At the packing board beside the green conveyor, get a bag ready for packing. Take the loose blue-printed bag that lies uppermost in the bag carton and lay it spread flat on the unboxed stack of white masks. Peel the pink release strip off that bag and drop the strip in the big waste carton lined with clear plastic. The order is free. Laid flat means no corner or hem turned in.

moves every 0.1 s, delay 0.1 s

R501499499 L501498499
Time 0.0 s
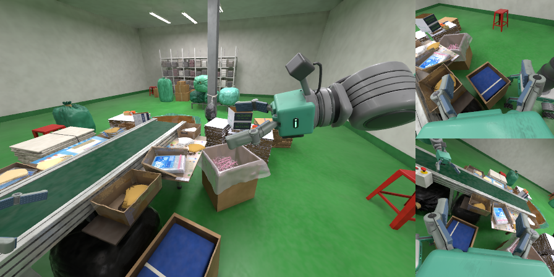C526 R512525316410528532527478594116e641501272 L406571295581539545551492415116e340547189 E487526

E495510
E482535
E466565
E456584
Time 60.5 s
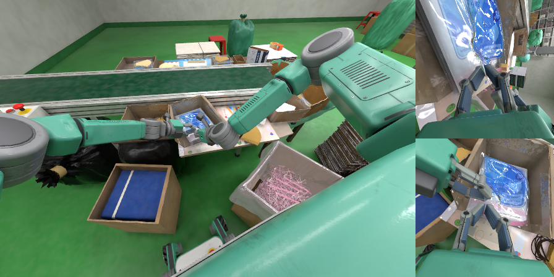C550 R487620357453562563582505556003e576535344 L481625367570553548543415530003e412547279 E475550

hold
R502496493
R503496492
R503495491
R503495491
R503495490 L493500504
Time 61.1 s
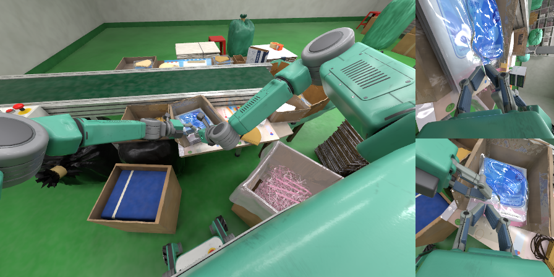C550 R488619356453561563582505556003e577534344 L481625366571552547543415530003e412547279 E475550

R503495489
R503494489
R504494489
R504494488
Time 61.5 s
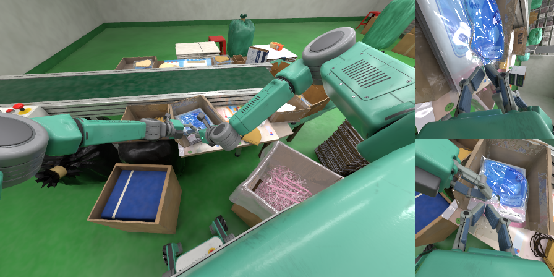C550 R488619356453561564583505556003e577534344 L482625366571552547542415530003e412546279 E475550

R504494487
hold
hold
hold
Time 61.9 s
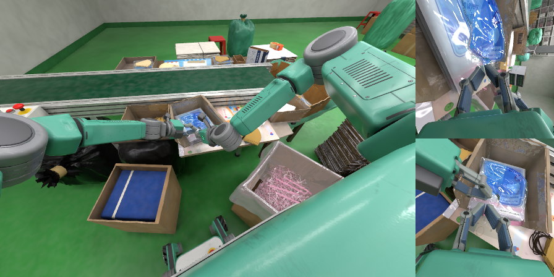C550 R489618354453561563582505556002e578534344 L481625366571552547543415530003e411546279 E475550

hold
hold
hold
hold
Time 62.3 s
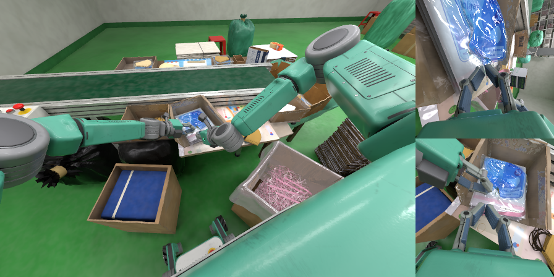C550 R490617353453562562582506557002e578533344 L479626368569553549543415531003e412547279 E475550

hold
hold
hold
hold
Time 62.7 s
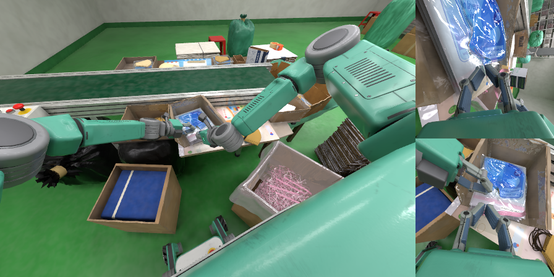C550 R490617353453562562582506557002e578533344 L479626368569553549543415531003e412547279 E475550

hold
hold
hold
hold
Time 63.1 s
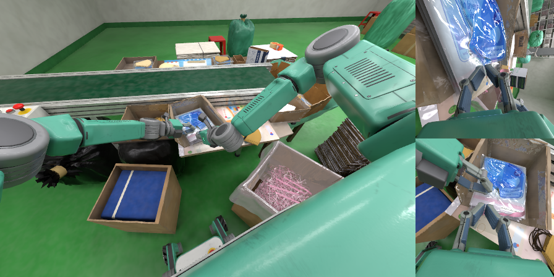C550 R490617353453562562582506557002e578533344 L479626368569553549543415531003e412547279 E475550

hold
hold
hold
hold
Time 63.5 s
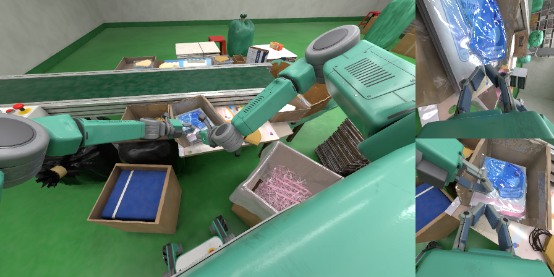C550 R490617353453562562582506557002e578533344 L479626368569553549543415531003e412547279 E475550

hold
hold
hold
hold
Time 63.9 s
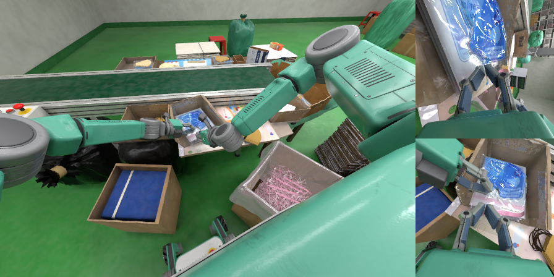C550 R490617353453562562582506557002e578533344 L479626368569553549543415531003e412547279 E475550

hold
hold
hold
hold
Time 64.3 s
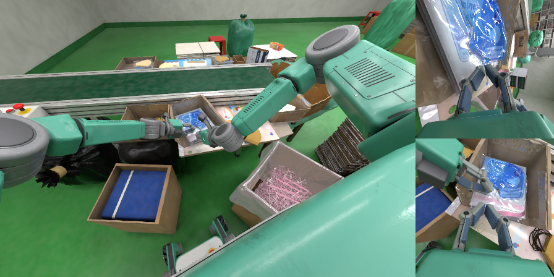C550 R490617353453562562582506557002e578533344 L479626368569553549543415531003e412547279 E475550

hold
hold
hold
hold
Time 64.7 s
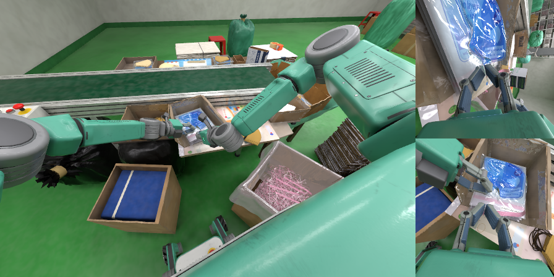C550 R490617353453562562582506557002e578533344 L479626368569553549543415531003e412547279 E475550

hold
hold
hold
hold
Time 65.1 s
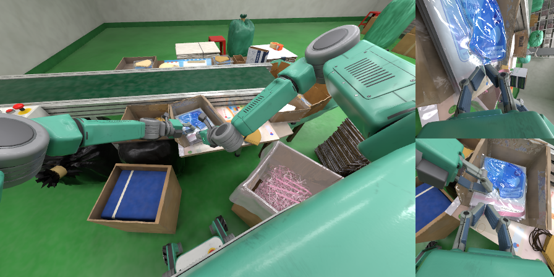C550 R490617353453562562582506557002e578533344 L479626368569553549543415531003e412547279 E475550

hold
hold
hold
hold
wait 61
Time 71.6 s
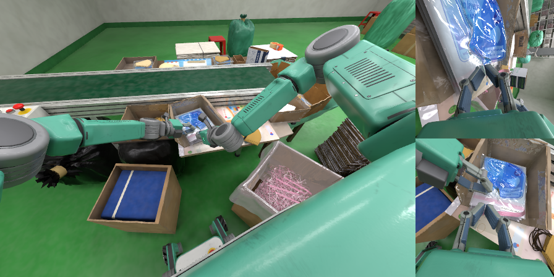C550 R490617353453562562582506557002e578533344 L479626368569553549543415531003e412547279 E475550

hold
hold
hold
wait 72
R504499502498500500500
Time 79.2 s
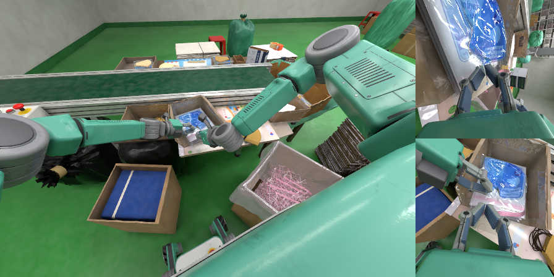C550 R490617353453562562582506557002e578533344 L479626368569553549543415531003e412547279 E475550

R509499505494501501500
R515498508491501502500
R518498510489501503500
R520499511488501503500
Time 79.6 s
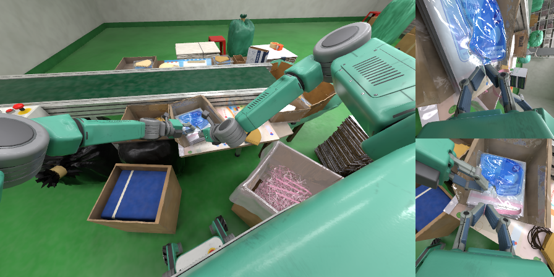C550 R494617356452567557583513555002e588530342 L479626368569553549543415530003e412547279 E475550

R521499512488501502500
R522498512488500502500
R522497512488500502500
R524498512489500502500e518482491
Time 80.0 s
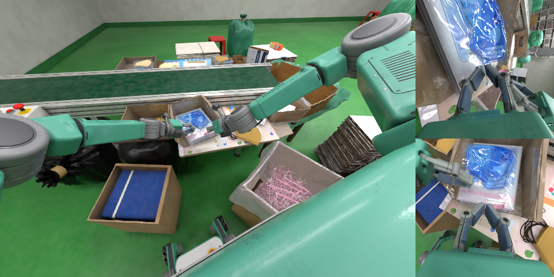C550 R504618361450574544582526551002e599525337 L479626368569553549543415531003e411547279 E475550

R525498512489499502500e511479492
R526498512490499501500e506476493
R526498512490499501500e497472495
R526498511490499501500
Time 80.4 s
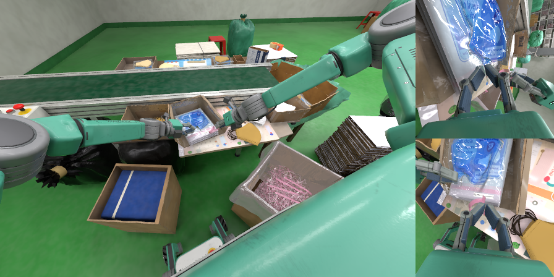C550 R515618367447579531581536547002e603515334 L479626368569553549543415530003e411547279 E475550

R526497512491499501500
R527496512492499500500
R528495512493498499500
R529494511495498499500
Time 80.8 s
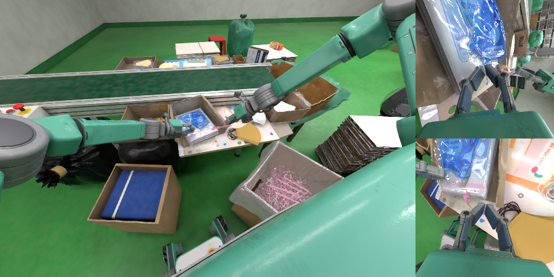C550 R526617373445581520579543543002e594501333 L479626368569553549543415530003e411547278 E475550

R529494510497499499500
R530494509498499499500
R530494509498499498500
R529493509498499498500
